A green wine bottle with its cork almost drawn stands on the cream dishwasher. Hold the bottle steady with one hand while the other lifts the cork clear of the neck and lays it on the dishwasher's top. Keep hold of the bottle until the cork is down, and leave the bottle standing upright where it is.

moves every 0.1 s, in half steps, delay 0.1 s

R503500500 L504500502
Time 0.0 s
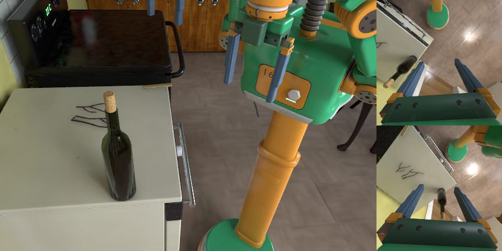C541 R490573433501600500579499438080e535534426 L533579366499600500579500438080e577542377

R503504500 L503504500
R504514502e500514500 L504514499e499514498
R506526500e500530500 L506528500e499530498
R504538499e499542498 L506540500e500540500
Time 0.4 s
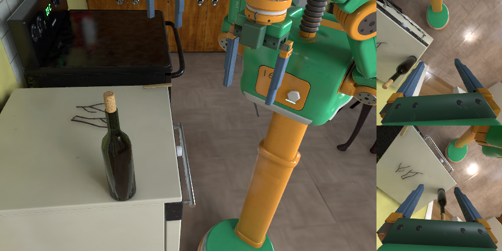C541 R490575433501600500579499438080e535535426 L532581366500600500579500438080e577543377

R503548500e502544496 L504550502e507538499
R504548502e502542496 L504550502e507536499
R504544502e502542499 L506544500e502540499
R503542500e500542500 L506542500e502542499
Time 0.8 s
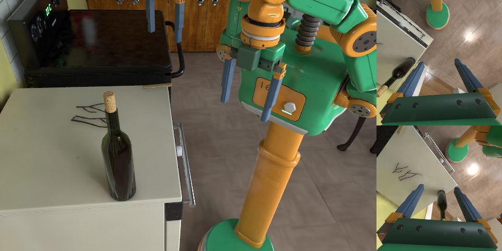C541 R490585433501600500579499438080e535544425 L532591366500600500579500438080e578551377

R503542500e499542498 L504542502e499542498
R504538499e499540498 L503538500e497542500
R506536500e500540500 L503538500e497542500
R504536502e498540501 L506538500e499542498
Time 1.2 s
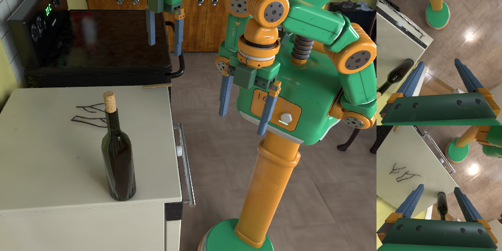C541 R490594433501600500579499438080e535553425 L532600366499600500579500438080e578560377

R503540500e497542500 L506540500e499542498
R503542500e499542498 L504542502e500542500
R503542500e499542498 L503542500e500542500
R504536502e498540501 L503538500e497542500
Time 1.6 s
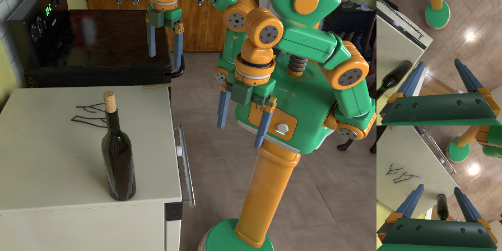C541 R490603433501600500579499438080e535562425 L533609366499600500579500438080e579569377

R504528502e495538504 L503528500e490548501
R503514500e495528504 L506516500e490536501
R503504500
hold
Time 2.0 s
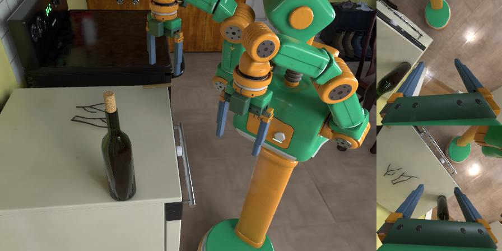C541 R490608433501600500579499438080e534569426 L533614366499600500579500438080e577577377

hold
hold
R502500499498500501490 L500502500500500503476
R495504488488496505500 L487502500496506514500
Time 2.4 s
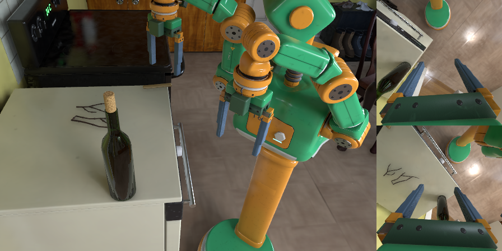C541 R490608433501600499579499438080e534569426 L533614366499600500579500438079e577577377

R489508481478492508500 L474500501491510526500e543474492
R488508476474492509500 L469500503489512533500e554476483
R486508475474492509500 L467498505489514536500e551482477
R485508473472490511500 L466498503489514536500e546488474
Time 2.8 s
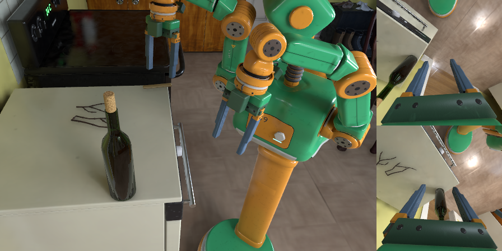C541 R487609429496599484582494443070e535568428 L527614366480598494573510432056e585573376

R483508475474490512500e498498504 L467498502488514535500e540494470
R483506475475492511500e495502494 L467498502489514533500e536498469
R483506475475492511500e493502495 L466496503490514535500e534502468
R486506475472490511500e492502499 L466496503489512536500e532502475
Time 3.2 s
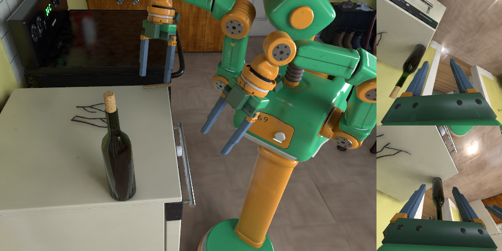C541 R483611423491593465586489450070e535568429 L519614367456589489561521424056e594571370

R488506476472490511500e489502499 L469496503488512535500
R486504478474492509500e486502499 L469496503489514533500e523504480
R486504478475492511500e485502497 L469494503489514533500e519506479
R486506475475490511500e482502497 L469494503490512535500e515506484
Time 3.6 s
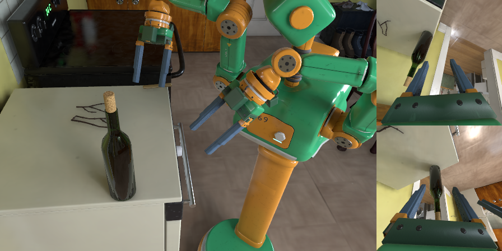C541 R479612418488583446590486459070e532568429 L511613367434574487547527416056e600572366

R486506475472490511500e480502501 L469494503489512536500e511506485
R486504478474492509500e480502507 L470494505488514535500e505508485
R486504478474492509500e478502505 L471492506489514533500e500508484
R488504476475492511500e474504504 L470492505489514533500e496512483
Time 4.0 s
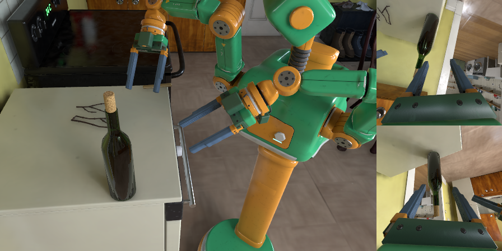C541 R475613412487570429594485468070e528569430 L503612368416554489531530410056e602573362

R489504478474492512500e474504509 L471494506489514533500e487522469
R489504478472490511500e473502518 L472494508488514535500
R488502476474490509500e473502523 L472490508489514536500
R486502478474492509500 L471488506489514536500
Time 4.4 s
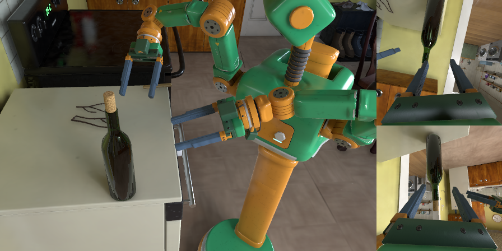C541 R472614407488553416597487477070e522569432 L497611370405532495514527405056e600578355

R487502479475492511500 L473488505489512536500
R491502484478492508500 L477490510489512530500e469578455
R494502487481494509500 L482490513491512526500e470612452
R494502487482496507500 L485490510491510526500e465658456
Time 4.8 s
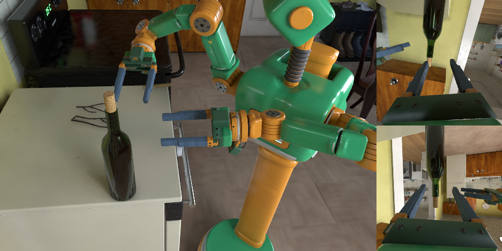C541 R469615403490536407598490486070e516570437 L490609372400509503500521402056e593593344

R494502487482494507500e484504506 L486492502492510525500e465682480
R493502485482494507500e470514518 L486492499492508525500e466676513
R493502485480494507500e467518520 L484492500492508528500e472650538
R491502487477492507500 L480492504491510532500e478616548
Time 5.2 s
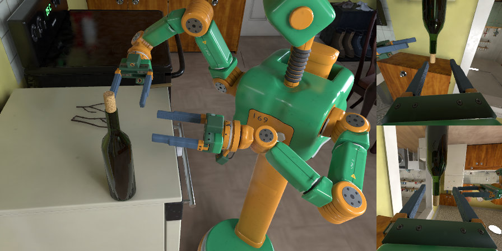C541 R467615399493523403599493491070e511573441 L487608373401492509490515402056e586627340

R491502484475492508500 L477492507489512536500e481580545
R489502481475492511500 L477492507489512536500e483552538
R490502482477492510500 L484492506491512532500e484528527
R498502491487496506500 L495496504494506518500
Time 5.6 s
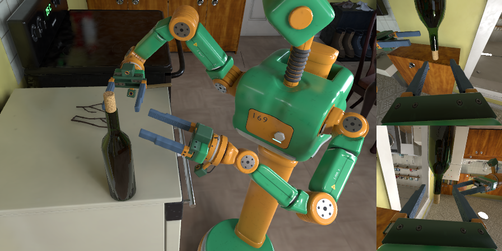C541 R464616396498504400600498498070e502578445 L481606374407470520479503402056e582646349

R503500497
hold
L506498500
hold
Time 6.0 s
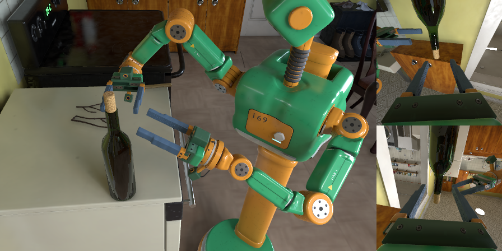C541 R464616395499500400600500499070e500581446 L481606374409466522477500403056e581647351

hold
hold
L504498502
L507498502
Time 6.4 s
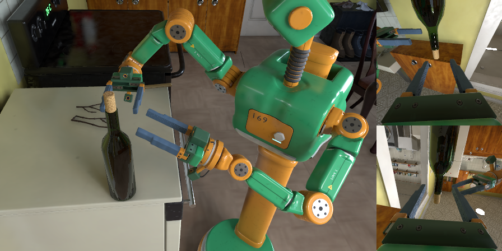C541 R463616395499500400600500499070e500581446 L480606374409466522477500403056e581647351

hold
hold
hold
R500498476500500500488
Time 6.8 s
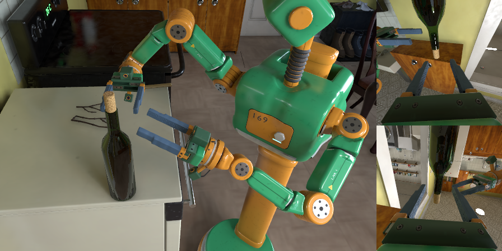C541 R464616395499500400600500499070e500581446 L481606374409466521477500403056e581647351

R497498450
R498498428
R499498419
R502498429e502506456
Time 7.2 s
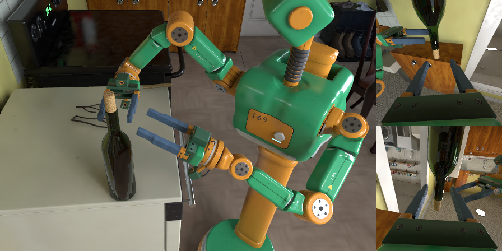C541 R463616383500500400600500500058e500581442 L480606374408466521477500403056e581647351

R504498449498500501500e502506456
R505498475e501506470
hold
hold
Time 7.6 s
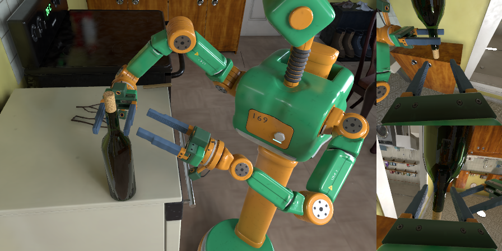C541 R463616374500500400600500500058e501581434 L480606374409466521477500403056e581647351

R503498500500500500460
R503498500500500500460
R503500500500500500460
R503500500500500500465
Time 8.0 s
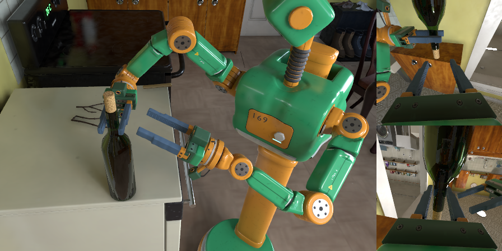C541 R463615374500500400600500500028e501581433 L480606374409466522477500403056e581647351

R503500500
hold
hold
hold
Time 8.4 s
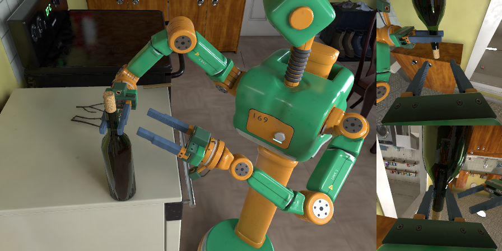C541 R463616374500500400600500500028e501582433 L481606374409466522477500403056e581647351

L478492511500500500494
L451484523
L431478533
L422474533
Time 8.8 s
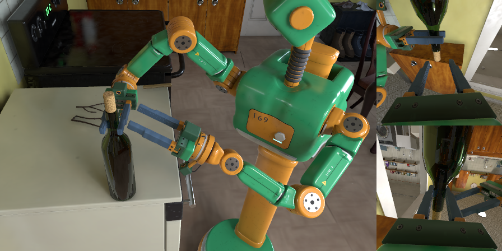C541 R463615374499500400600500499028e501582434 L473604377409466522477500403050e576645353

L433476526
L452482518
L477490507
hold
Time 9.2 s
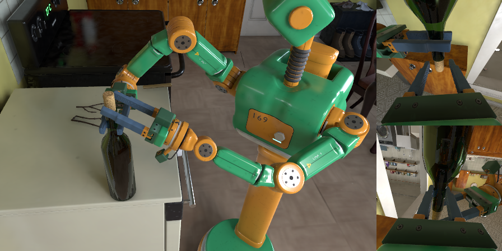C541 R463615374499500400600500499028e501581433 L460599382409465522477500403050e564635362

L503498500
L503498500500500500466
hold
L503500500
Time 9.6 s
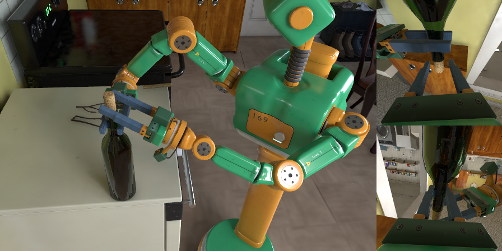C541 R463616374500500400600500500028e501582433 L460599382409466522477500403037e563634362

hold
hold
hold
L507482502
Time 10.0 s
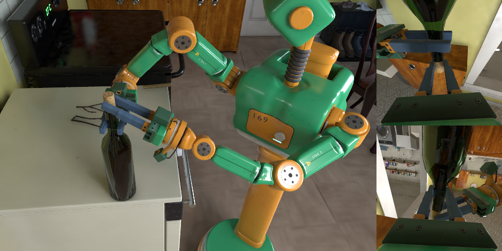C541 R463616374500500400600500500028e501582433 L460599382409466522477500403022e563634362

L515466505500500497490
L536474511498500489500
L557496517495500478500e529502460
L566518522494500471500e532498457
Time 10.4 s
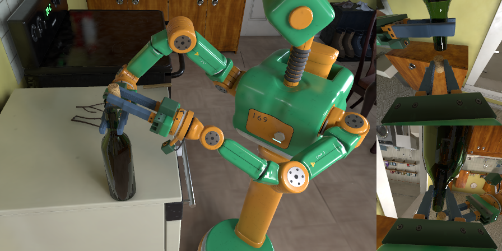C541 R463615374500500400600500500028e501582433 L464594383406472521478500403022e564632359

L565532523493500467500e530488461
L559544523493500464500e528474462
L554552520491500462500
L548562516493500461500
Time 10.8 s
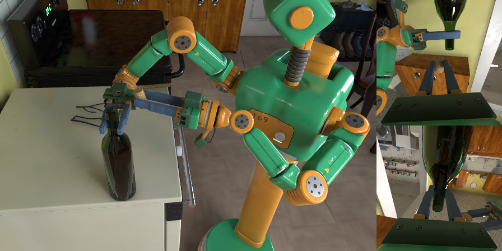C541 R463615374500500400600500500028e500582434 L477602388402496521479501402022e571630351

L542568512493500461500
L532574509491500462500
L524578506491500462500
L517580504493498461500
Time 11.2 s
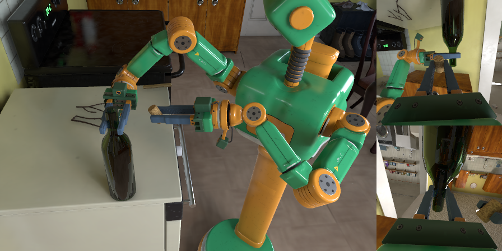C541 R463615374500500400600500500028e500582434 L485616390405523520480502402022e574625347

L513580502493498461500
L508578501491500462500
L507578499493500464500
L507576499493498464500
